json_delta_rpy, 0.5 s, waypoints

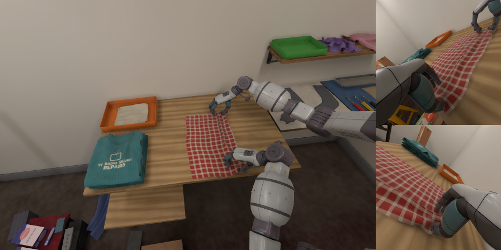R 782 -534 806, 15 7 -99, 81 56 17, 45, tips 22 26 153, 30 91 155, 6 92 155. L 526 -209 809, 20 2 -98, -97 -12 -20, 49, tips 20 -22 154, 30 -91 154, 6 -92 155. Base. Camera 394 356 1660, 42 -57 -71, -84 -53 -6

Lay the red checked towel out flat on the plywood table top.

{"right": {"position": {"x": 0.1, "y": -1.0, "z": -2.0}, "rotation": {"roll": 0.1, "pitch": -0.1, "yaw": 0.1}, "grip": 0.40, "thumb": {"thumb_x": -1.0, "thumb_y": -2.3, "thumb_z": 0.5}, "index": {"index_x": 0.0, "index_y": 0.2, "index_z": 0.8}, "middle": {"middle_x": -0.2, "middle_y": 0.5, "middle_z": -0.3}}, "left": {"position": {"x": 0.8, "y": -3.4, "z": -2.2}, "rotation": {"roll": 0.0, "pitch": -0.2, "yaw": 0.0}, "thumb": {"thumb_x": 2.2, "thumb_y": 0.0, "thumb_z": 0.0}, "index": {"index_x": 0.0, "index_y": -0.6, "index_z": -0.3}, "middle": {"middle_x": 0.0, "middle_y": -0.5, "middle_z": -0.7}}, "base": {"forward": 0.1, "left": 0.1, "turn_left": 0.0}}
